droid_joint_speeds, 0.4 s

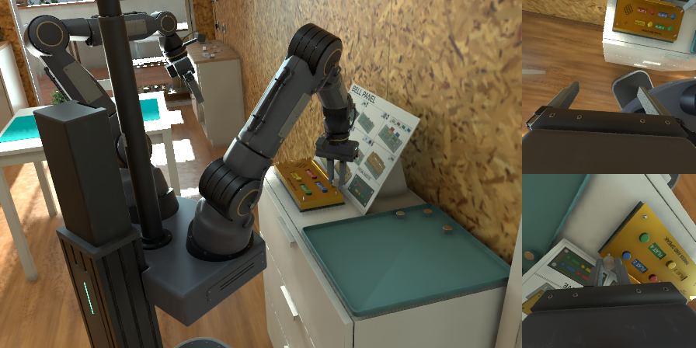R joints 2 32 6 101 -29 53 -168, 467 -211 892, 0 0 -100, -18 98 0, 22. L joints 1 -15 13 111 -11 71 -19, 336 212 1123, 27 -15 -95, -50 -86 0, 110. Torso joints 487. Base. Camera -556 -875 1493, 66 62 -43, 66 -75 -7

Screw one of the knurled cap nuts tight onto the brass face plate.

[0.01, 0.09, -0.03, 0.03, -0.07, -0.13, 0.05, 1.00, 0.00, 0.00, 0.00, 0.00, 0.00, 0.00, 0.00, 0.00, 0.000, 0.000, 0.000, 0.000]
